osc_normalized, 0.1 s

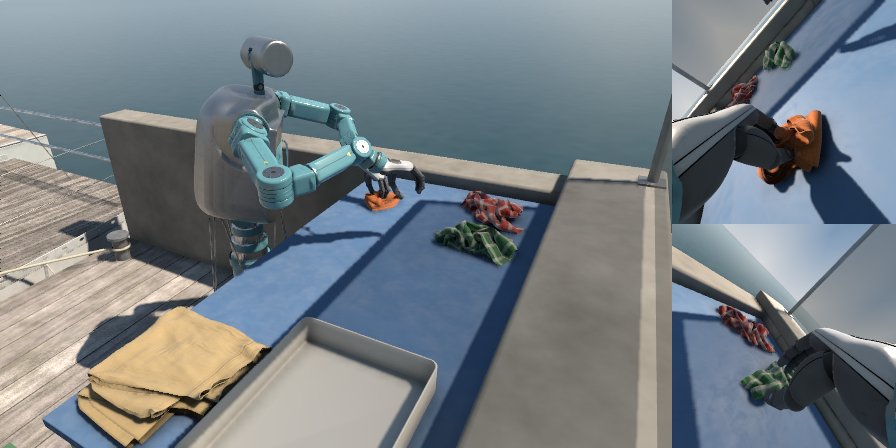R 579 -311 163, 34 4 -94, 93 12 34, 40, tips 15 20 124, 21 74 125, 4 74 126. L 499 -26 22, 4 -3 -100, -83 56 -5, 4, tips 15 -48 123, 20 -66 124, 4 -67 123. Base. Camera 363 -1665 752, -1 89 -46, 100 -1 -3

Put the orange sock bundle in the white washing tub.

[0.000, 0.000, 0.000, 0.000, 0.000, 0.000, 0.18, 0.000, 0.000, 0.000, 0.000, 0.000, 0.000, 0.000, 0.000, 0.000, 0.000, 0.001, 0.018, 0.000, 0.000, 0.000, 1.00, 0.000, 0.000, 0.000, 0.000, 0.000, 0.000, 0.000, 0.000, 0.000, 0.000, 0.000, 0.000]
